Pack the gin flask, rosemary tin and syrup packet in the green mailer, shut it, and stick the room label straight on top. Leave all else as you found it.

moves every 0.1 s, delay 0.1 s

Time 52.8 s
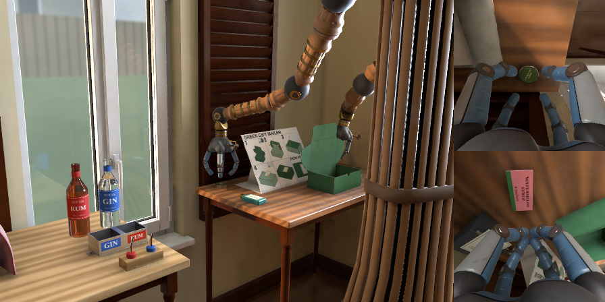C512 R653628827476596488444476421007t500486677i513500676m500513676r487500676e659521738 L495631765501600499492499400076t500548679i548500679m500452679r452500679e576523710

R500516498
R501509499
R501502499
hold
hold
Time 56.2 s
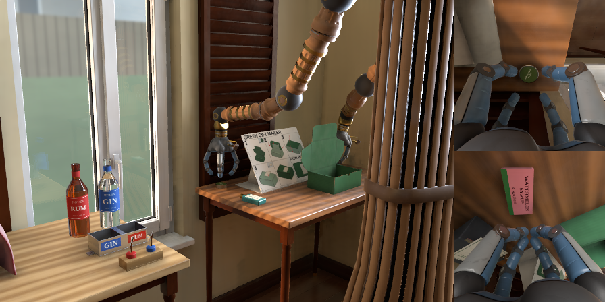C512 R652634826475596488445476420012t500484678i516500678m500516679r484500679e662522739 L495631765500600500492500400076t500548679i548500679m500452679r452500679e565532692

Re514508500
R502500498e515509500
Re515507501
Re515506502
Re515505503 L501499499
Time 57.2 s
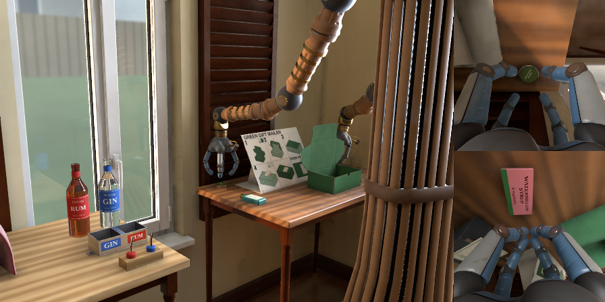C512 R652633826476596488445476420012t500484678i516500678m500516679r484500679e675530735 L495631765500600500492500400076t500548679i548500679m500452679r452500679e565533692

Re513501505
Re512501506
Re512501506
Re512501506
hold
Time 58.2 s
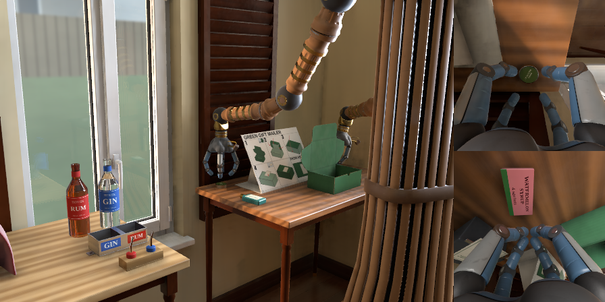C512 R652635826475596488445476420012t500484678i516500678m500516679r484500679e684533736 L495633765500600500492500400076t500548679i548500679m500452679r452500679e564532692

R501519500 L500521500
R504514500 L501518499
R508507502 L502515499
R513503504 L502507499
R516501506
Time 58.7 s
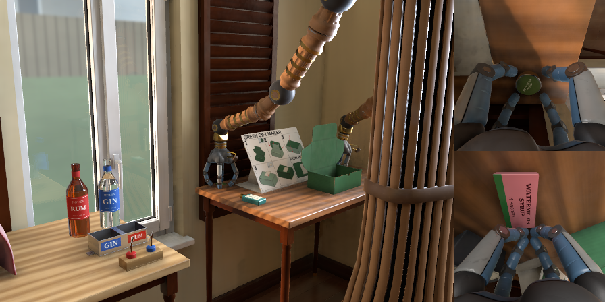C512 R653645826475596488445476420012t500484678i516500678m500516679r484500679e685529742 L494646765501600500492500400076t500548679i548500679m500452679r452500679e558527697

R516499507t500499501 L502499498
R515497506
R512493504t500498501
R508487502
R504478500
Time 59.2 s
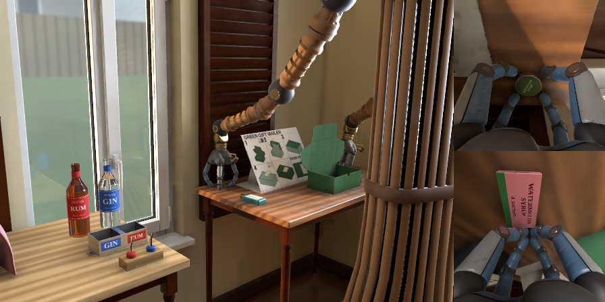C512 R661645830475596488445476420013t500484679i516500678m500516679r484500679e688528746 L494647765500600500492500400076t500548679i548500679m500452679r452500679e557526697

R500471498t500501500
R500468498
R502468500
R502479500
hold
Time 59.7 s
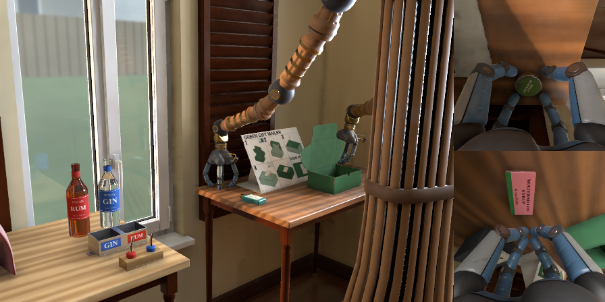C512 R662630830476596489445477420012t500484679i516500678m500516679r484500679e688533737 L494647765500600500492500400076t500548679i548500679m500452679r452500679e557527697

hold
hold
R510500507503500495500t500497500i503500500m500503500r497500500 Lt500496500i497500500m500503500r503500500
R519502514505501490500t500491500i508500500m500509500r491500500 L501500499t500491500i492500500m500508500r508500500
R521502514505502489500t500486500i514500500m500514500r486500500 Lt500487500i488500500m500512500r512500500
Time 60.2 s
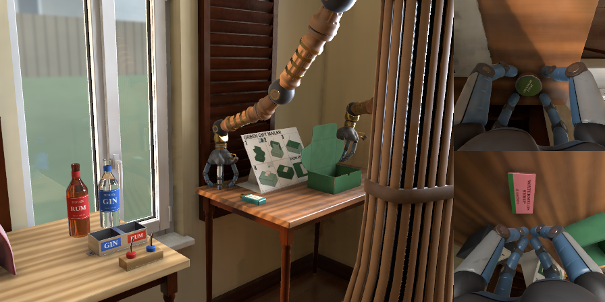C512 R664629831478597490445479419013t500484679i516500678m500516679r484500679e688533737 L494647765500600500492500400075t500547679i547500679m500453679r453500679e557527697

R520502510506502489500t500483500i517500501m500517501r483500501 Lt500487500i488500500m500512500r512500500
R520502504506501489500t500483500i519500501m500519501r481500501 Lt500489500i488500500m500512500r512500500
R519502499505501490500t500483500i519500501m500519501r481500501 Lt500499500i499500500m500500499r505500500
R512501497503501494500t500483500i519500500m500519500r481500500 Lt500495498i495500498m500505498r504500498
R504500498t500482500i519500500m500519500r481500500 L501500498t500492496i489500495m500511495r509500495
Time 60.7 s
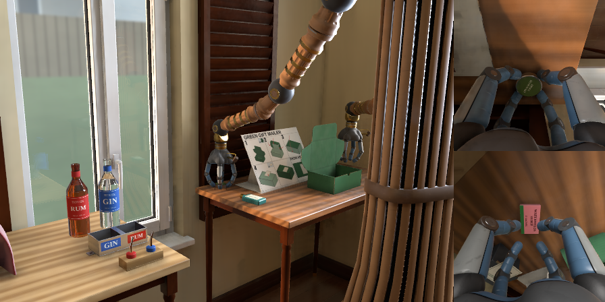C512 R676630836498600499440498420060t500460679i539500679m500539679r461500679e689534736 L494646765500600500492500400054t500535681i537500680m500462680r464500680e557526697

Rt500483500i518500500m500518500r482500500 L502489498t500488494i483500492m500517493r515500493
L503477496m500518493
L507473488500497500500m500517493
L513476477500494500500i485501494m501517493
L520482466500490500500
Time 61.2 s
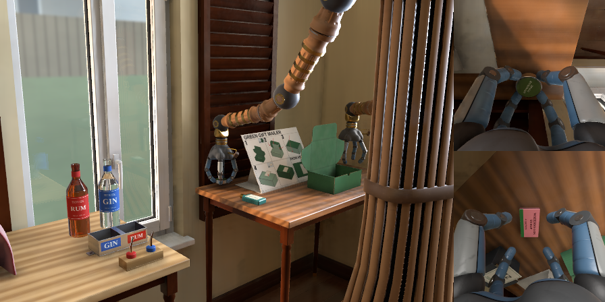C512 R677631836500600500440500420104t500438679i561500679m500561679r439500679e689535735 L495639763500600500494500400052t500534679i536499679m500462679r465500679e564532691

L525487460500488500500
L531490460500486499500
L536491464500485499500
L539491469500485499500
L543491473499485499500
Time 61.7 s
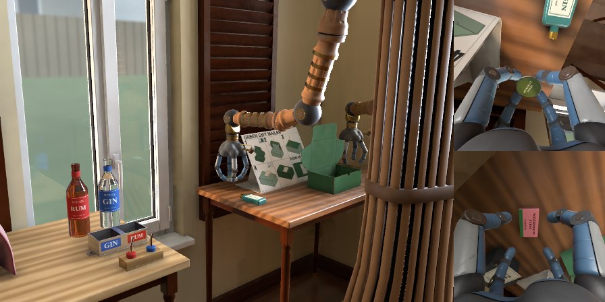C512 R677631836500600500440500420105t500438679i562500679m500562679r438500679e689535735 L509631743500600501517501401052t500534679i536500679m500463679r465500679e581546667

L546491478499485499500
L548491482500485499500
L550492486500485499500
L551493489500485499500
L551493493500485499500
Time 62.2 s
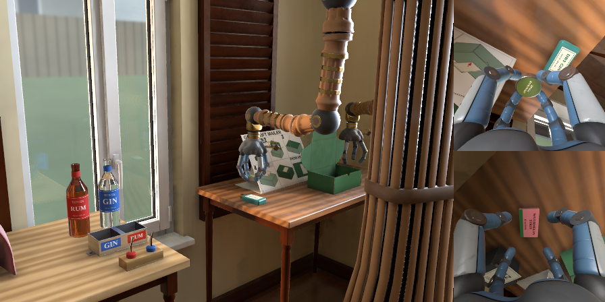C512 R677631836500600500440500420105t500438679i562500679m500562679r438500679e689535735 L534627731499600500544501410052t500534679i536500679m500463679r465500679e592550644

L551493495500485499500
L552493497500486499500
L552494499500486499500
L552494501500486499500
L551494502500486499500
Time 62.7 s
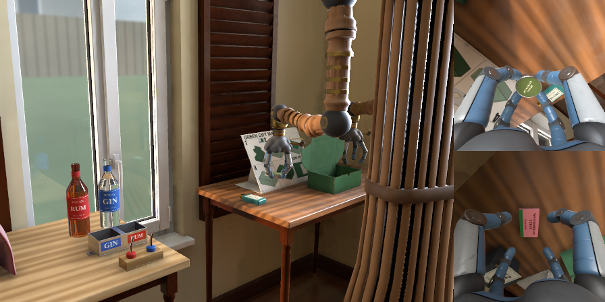C512 R677631836500600500440500420105t500438679i562500679m500562679r438500679e689535735 L562623728499600500568501426052t500534679i536500679m500463679r465500679e597549629

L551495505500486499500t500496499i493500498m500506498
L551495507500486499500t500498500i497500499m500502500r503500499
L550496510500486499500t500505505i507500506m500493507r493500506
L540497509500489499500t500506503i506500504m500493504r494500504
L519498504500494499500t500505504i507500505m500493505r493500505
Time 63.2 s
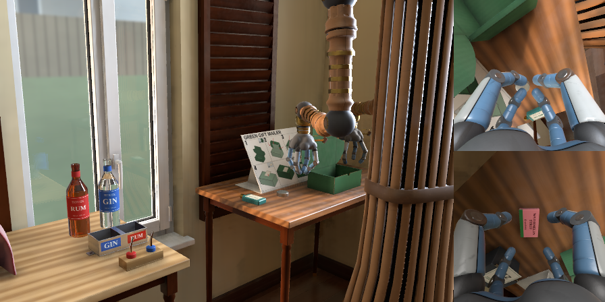C512 R677631836500600500440500420105t500438679i562500679m500562679r438500679e689534735 L591620730499600500585501448027t500524676i522500674m500477674r478500674e599549626

L504499500t500502501m500497502r497500502
hold
L499500498500500500500t500501500i502500500m499499500r499500500
R500509499 L489504493500502500500t500507500i507500500m499494500r493500500
R500522500 L474510486500504500500t500512500i512500500m500488500r488500500
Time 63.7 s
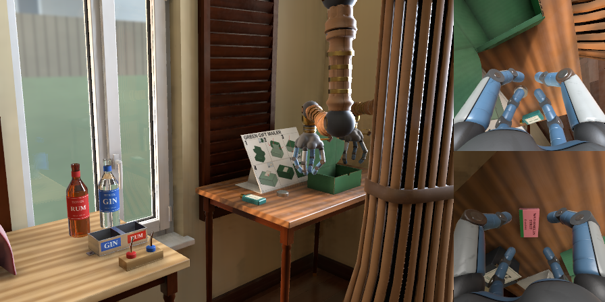C512 R677631836500600500440500420105t500438679i562500679m500562679r438500679e689535735 L595620732500600500588500453039t500529679i529500679m500471679r471500679e600549627

R499526500 L464514485500505500500t500516500i517500500m500484500r483500500
R499523500 L461515489501505500500t500512500i514500500m500486500r486500500
R500520499 L462514497501505500500t500507500
R500517499 L467512505500505500500m500496500
R501511498 L472509509500504500500
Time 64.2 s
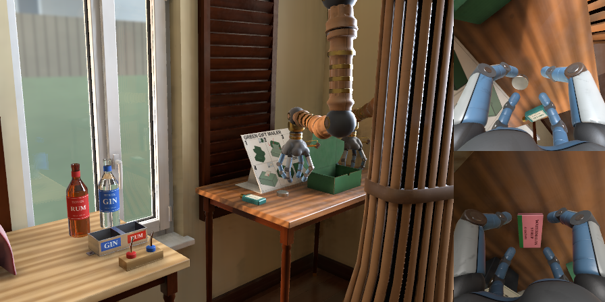C512 R677643836500600499440499420105t500438679i562500679m500562679r438500679e689530742 L577627727500600500583500445074t500547679i546500679m500454679r453500679e599549625

R500503499 L476507509500503501500
R500500498 L485504506
Rr499500500
hold
hold
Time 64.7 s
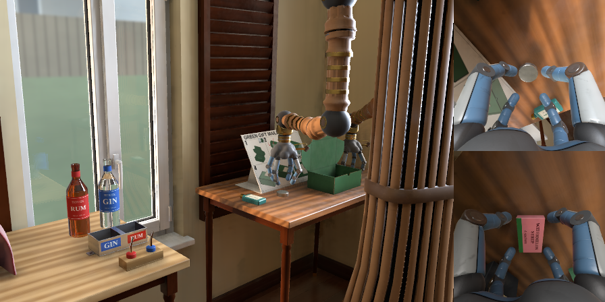C512 R677647836500600500440500420105t500438679i562500679m500562679r438500679e690530743 L567631731500600500581500441075t500547679i548500679m500452679r452500679e598550632

Ri501500500 L500500500
Rm500501500r499500500
Rt500504500i496500500m500496500r504500500 L500503500
R500500498t500510500i490500500m500490500r510500500 L500515500
Rt500512500i488500500m500488500r512500500 L500525500
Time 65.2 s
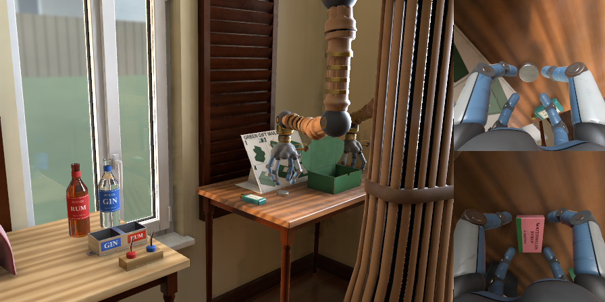C512 R677647836500600500440500420104t500438679i562500679m500562679r438500679e690530743 L567632732500600500581500441075t500547679i548500679m500452679r452500679e598550632

R501501498t500513500i488500500m500487500r512500500 L500526500
Rt500513500i487500500m500487500r512500500 L500522499
Rt500501500i496500500m500488500r512500500 L500519499
R500501498t500503498i495499498m500495498r504501498 L500515499
Rt500507497i489498496m499489496r508502497 L500507499
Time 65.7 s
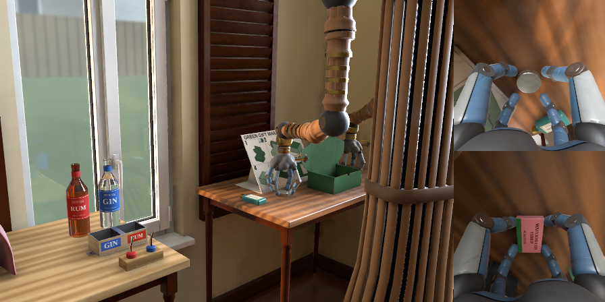C512 R677646836500600500440500420079t500452680i551501680m500550680r451499680e690530743 L567645732500600499581500441075t500547679i548500679m500452679r452500679e597550635

R501496498t500512496i484498495m499486494r512503495 L500501499
R501483498
R503471498501501500500i486496496m497488496r512503496
R509471493500506500500i487493496m495489497r511505497 Li501499500
R515476488500512500500i487492496m494490497 Li501499501
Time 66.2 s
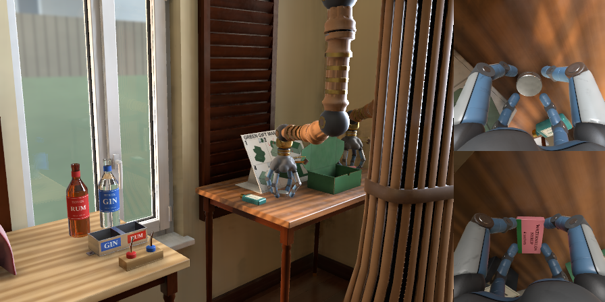C512 R677640836500600500439500421072t500454678i548504678m503546677r454497678e690533738 L567647732500600500581500441075t500547679i547501679m500453679r452500679e597550635

R519480484500516500500 Lt500501500m501499500
R521483481500518500500i487491495m494491497r510506496
R520484479499518500500
R519484478499518500500i487489495m493490497r511507496
R517483478499519500500
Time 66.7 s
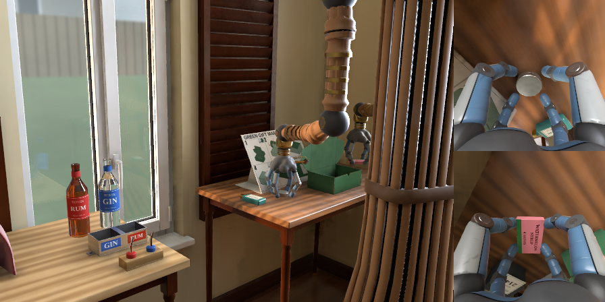C512 R687629826500600501419500441072t500454678i548503678m503546678r453497678e694541723 L567647732500600500581500441076t500548679i547500679m500452679r452500679e597550635

R516484478499519500500i487489496m492490497r511508497
R517484478499518500500
R517484478499518500500 Lm499500500
R517484478499518500500
R515486480499516500500m491491497r511510496
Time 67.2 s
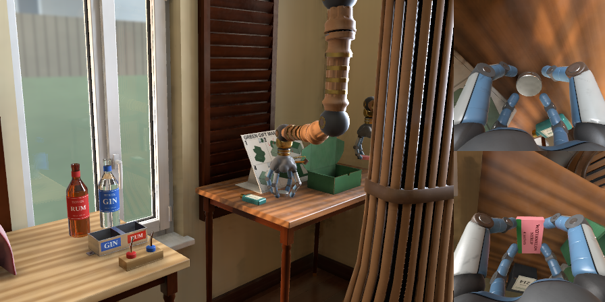C512 R695620814500600501404500473072t500454678i548503678m503546678r453497678e700546710 L567647732500600500581500441077t500548679i547500679m500452679r452500679e597550635

R508492489500509500500
hold
Rm489490497 Li502500500
R500499499499500500500
hold
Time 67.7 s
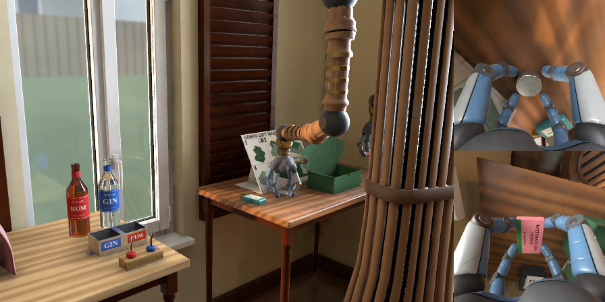C512 R699617809500600501401500487073t500454678i548503678m503546678r453498678e702547705 L567647732500600500581500441077t500548679i547500679m500452679r452500679e597550635

hold
Lt500499500
Lm501500500
R499499499
R498499499 Li501500501
Lm500500501
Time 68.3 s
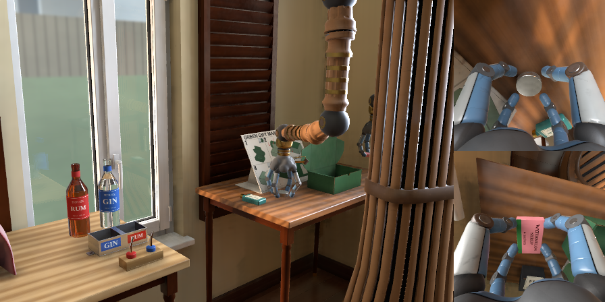C512 R699617809500600500401500488073t500454678i548503678m503546678r453498678e702547705 L567647732500600500581500441076t500548679i548500678m500452679r452500679e597550635

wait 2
L500501499t500496500i497500500m500504500r503500500
L501502499t500491500i491500500m500509500r509500500
Lt500488500i488500500m500513500r512500500
L500502498t500488500i488500500m500512500r512500500
Lt500489500i488500500m500512500r512500500
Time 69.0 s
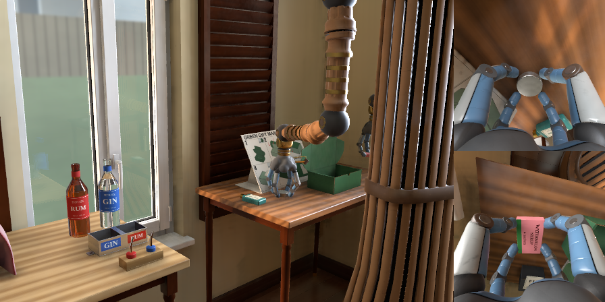C512 R699617809500600500401500488073t500454678i548503678m503546678r453498678e702547705 L567647732500600501581501441061t500539679i542500679m500459679r459500679e597550635

Lt500498499i497500499m500504498r503500499
Lt500495497i493500496m500510495r507500496
L500501498t500491494i487500493m500515492r512500493
R500499499 L500489498
L502477498
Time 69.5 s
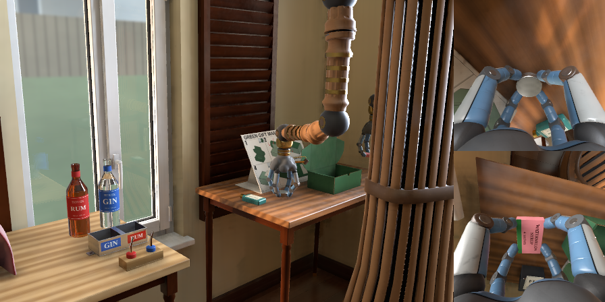C512 R699617809500600500401500488073t500454678i548503678m503546678r453498678e702547705 L567647732500600500581500441051t500535679i536500678m500464679r465500678e597550635

L511472493500498500500
L522474489500495500500
L534477488500492500500
L544479491500491499500
L547480498499490499500
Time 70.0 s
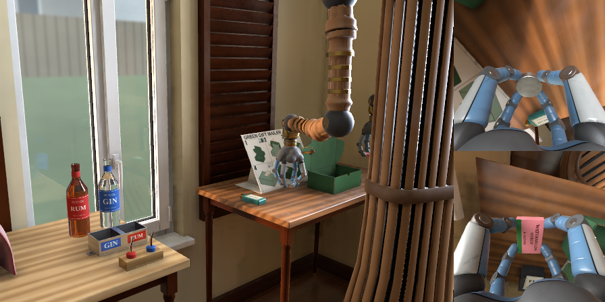C512 R699617809500600500401500488073t500454678i548503678m503546678r453498678e702547705 L576633728500600501585501447051t500535678i535500678m500464678r465500678e599549627

L547481506499489500500
L546482513500489500500
L545482518500490499500
L543484523500490499500
L541488526500490499500
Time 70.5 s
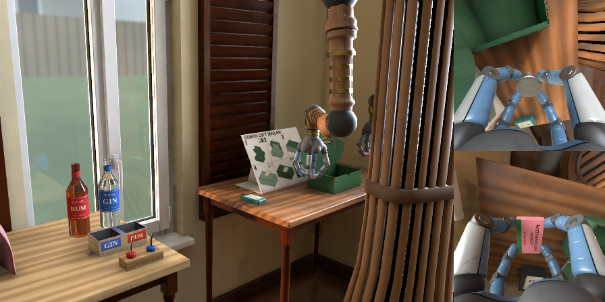C512 R699617809500600500401500488073t500454678i548503678m503546678r453498678e702547705 L601623732500600501594501465051t500535678i535500678m500465678r465500678e600549627

L540492530500490499500
L538495533500490499500
L534498534500490500500
L530501534500491499500
L525502530501493499500
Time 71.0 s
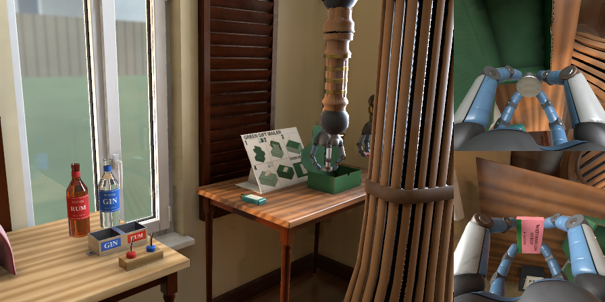C512 R699617809500600500401500488073t500454678i548503678m503546678r453498678e702547705 L623620749499600500599501484051t500535678i535500678m500465678r465500678e599550647

L518502524501495499500
L509502513501497499500
L502500503
hold
hold
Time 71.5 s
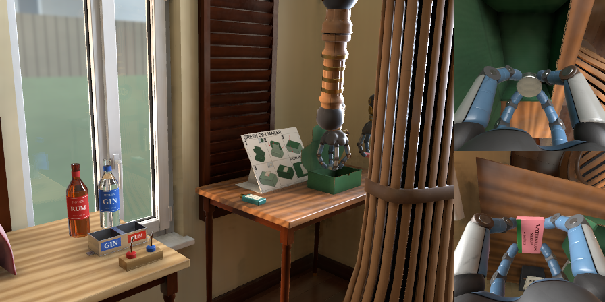C512 R699617809500600500401500488073t500454678i548503678m503546678r453498678e702547705 L632621760499600500600501493051t500535678i535500678m500465678r465500678e600548660

hold
hold
L499500499
L498500499
L498500498
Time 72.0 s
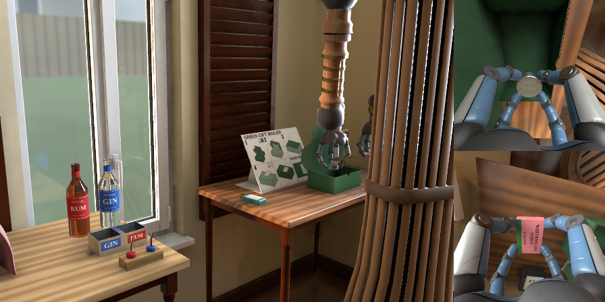C512 R699617809500600500401500488073t500454678i548503678m503546678r453498678e702547705 L632621760500600500600500493051t500535678i535500678m500465678r465500678e600548660

hold
hold
hold
L498513501
L496528503
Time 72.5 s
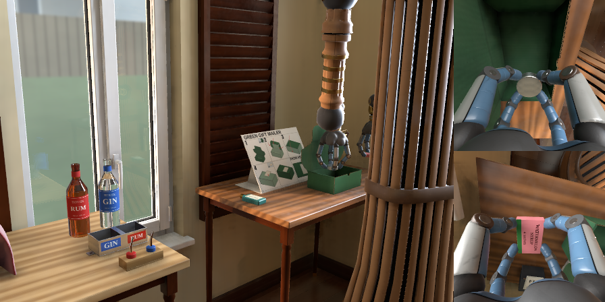C512 R699617809500600500401500488073t500454678i548503678m503546678r453498678e702547705 L632622760500600500600500493051t500535678i535500678m500465678r465500678e600548660

L496533503
L497531502
L497530500
L498528499
L499522499
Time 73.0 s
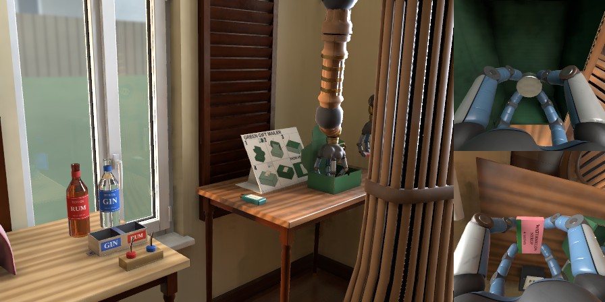C512 R699617809500600500401500488073t500454678i548503678m503546678r453498678e702547705 L630640761499600500600500493051t500535678i535500678m500465678r465500678e599548664

L499516499
L499509498
hold
hold
hold
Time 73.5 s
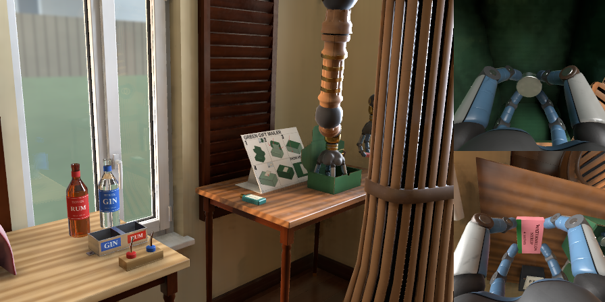C512 R699617809500600500401500488073t500454678i548503678m503546678r453498678e702547705 L630646761500600500600500493051t500535678i535500678m500465678r465500678e599547665

hold
L500500499t500496499i494500498m500507498r506499498
L500501499t500499500i499500500m500501500r501500500
Lt500501500i501500500m500499500r499500500
Lt500502500i502500500m500498500r498500500
Lt500503500i502500500m500498500r498500500
Lt500503500i503500500m500497500r497500500
Lt500505500i505500500m500495500r495500500
L499499498t500505500i505500500m500495500
R499499498 L500489498t500505500i505500500m500495500r495500500
R496499496 L501477498t500502500i502500500m500498500r499500500
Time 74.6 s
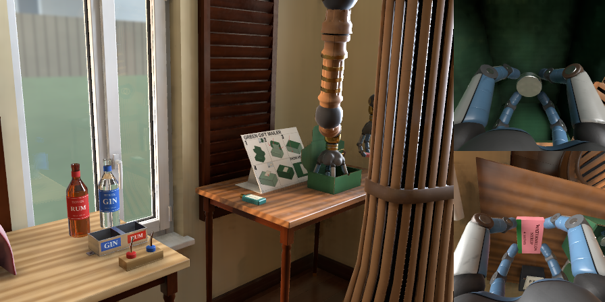C512 R699617809500600500401500488073t500454678i548503678m503546678r453498678e702547705 L630645761500600500600500493063t500541678i541500678m500459678r459500678e599547665

R483499485500502500500 L502468497t500501501r500500501
R470500473500504500500 L503463495t500500501i500500501m500500501r500500501
R463501467501504500500 L504458491
R460501465500504500500 L502459485
R459502464500505500500 L490471477
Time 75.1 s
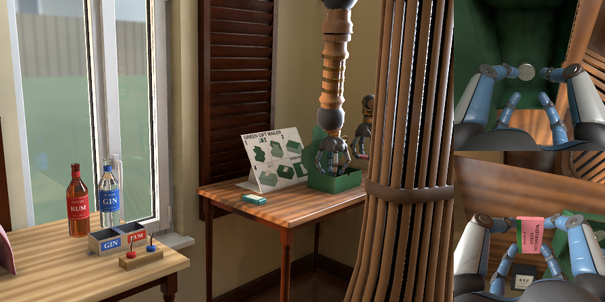C512 R685618798500600501400500493073t500454678i548503678m503546678r453498678e705549697 L632626758500600501600500493066t500542679i543500679m500457679r458500679e600548659

R459502465500505500500 L476485469499499500500r499500500
R458502466499504501500 L468493464
R457502467499504501500 L465498462499499500500
R457503467499504501500 L463501463499498501500
R458503469500504501500 L462502464
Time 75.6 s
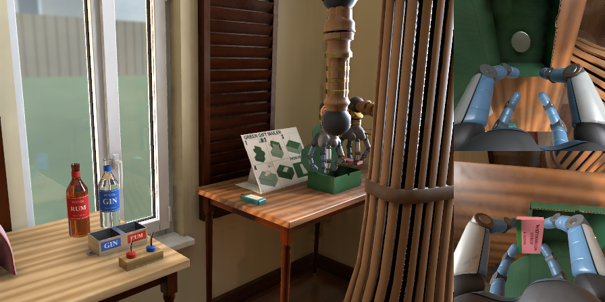C512 R661619780501600500400501502073t500454678i548503678m503546678r453498678e709550688 L616620741501600501600499494065t500542679i543500679m500457679r457500679e600550640

R463502475500504501500 L461503465500499501500
R470502481499503501500 L461504467500499500500
R483501489 L459505470499498500500
R495500496500500500500 L457506473499498501500
L456506476
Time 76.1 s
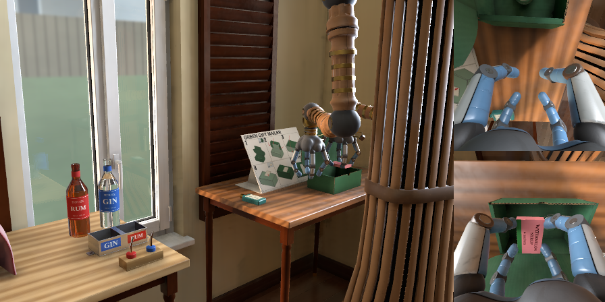C512 R646621771500600500400500507073t500454678i548503678m503546678r453498678e707550687 L593622724501600500600499497065t500542679i543500679m500457679r457500679e602548621

R501499500500500501500 L455506478500499501500e499498489
L453506481500498501500
L452507483
L451507485500498501500
L452506487
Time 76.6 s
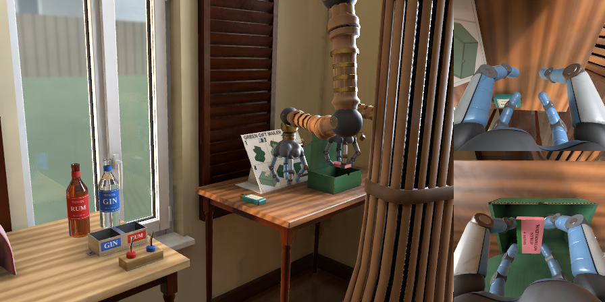C512 R646621771500600500400500507073t500454678i548503678m503546678r453498678e708550687 L567626715500600500600500500065t500542679i543500679m500457679r457500679e602547617

L452506488
L452506488500499501500
L456506488500498501500
L461505488
L466504489500499501500
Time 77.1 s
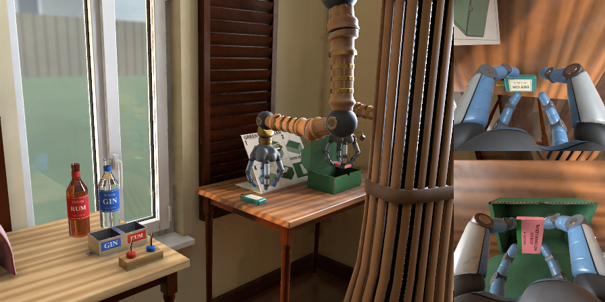C512 R646621771500600500400500507073t500454678i548503678m503546678r453498678e708550687 L541630709501600501600499502065t500542679i543500679m500457679r457500679e600549623

L473502490
L485501494
hold
R501499499
hold
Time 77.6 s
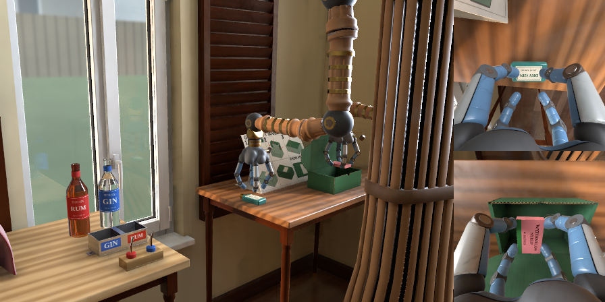C512 R646621771500600500400500507073t500454678i548503678m503546678r453498678e708550687 L531631706500600501600500503065t500542679i543500679m500457679r457500679e598549627

hold
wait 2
R501500500 L502499499
hold
hold
L501499500
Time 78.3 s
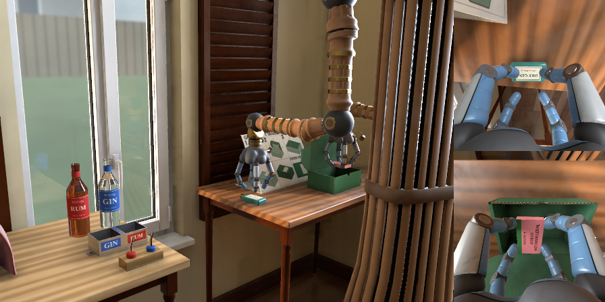C512 R646621771500600500400500507073t500454678i548503678m503546678r453498678e708550687 L531631706500600500600500503065t500542679i543500679m500457679r457500679e599549627

hold
R500507501 L501503500t500506500i506500500m500494500r495500500
R499520503 L500510500t500512500i511500500m500489500r489500500
R499529504 L500516501t500516500i516500500m500484500r484500500
R499532504 L500517501t500517500i518500500m500482500r482500500
R499531503 L500516500500501500500
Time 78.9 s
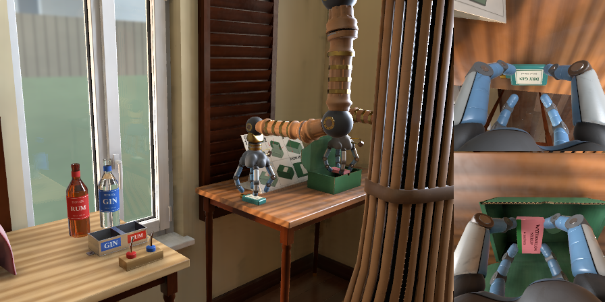C512 R645631773500600500400500507073t500454678i548503678m503546678r453498678e706550688 L531636707500600500600500503091t500556679i555500679m500445679r445500679e598549628

R499529501 L500516500
R500525500 L501516499
R501520499 L501516499
R501513499 L501512499
L501505499
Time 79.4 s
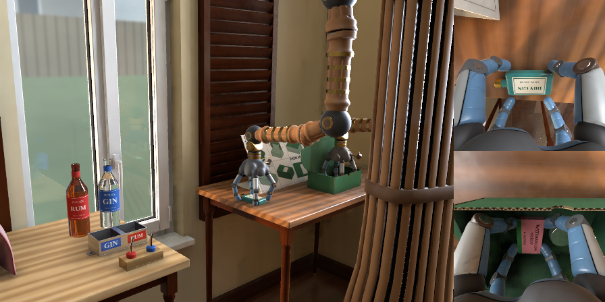C512 R644645773500600500400500507073t500454678i548503678m503546678r453498678e703549691 L531646707500600500600500502110t500565679i565500679m500435679r435500679e597550630

hold
hold
hold
R501500500t500505499i493496499m496495499r506504499 L501500500t500494500i494500500m500506500r506500500
R501501500t500501500i499500500m500499500r501500500 Lt500489500i489500500m500511500r511500500
Rt500499500i501500500m500501500r499500500 Lt500488500i488500500m500512500r512500500
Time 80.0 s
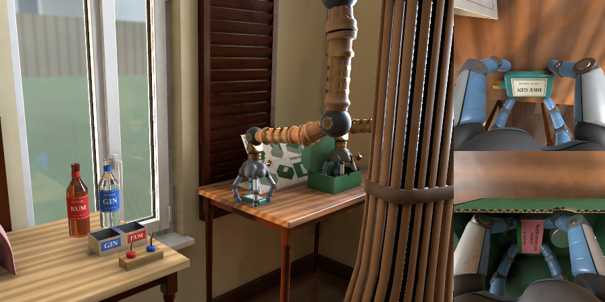C512 R644646774500600500400500507073t500454678i548503678m503546678r453498678e703549691 L531646707500600500600500502108t500564679i564500679m500436679r436500679e597550631

Rt500498500i502499500m499502500r498501500 Lt500488500i488500500m500512500r512500500
Rt500498500i502499500m499502500r497501500 Lt500502500i488500500m500512500r512500500
Rt500497500i503499500m499503500r497501500 Lt500499499i498500499m500502499r503500499
Rt500494500i506497500m498506500r494502500 Lt500494498i494499497m501506497r508500497
R501498499t500493500i507496501m497506501 L501497499t500487497i489498496m502509496r511501496
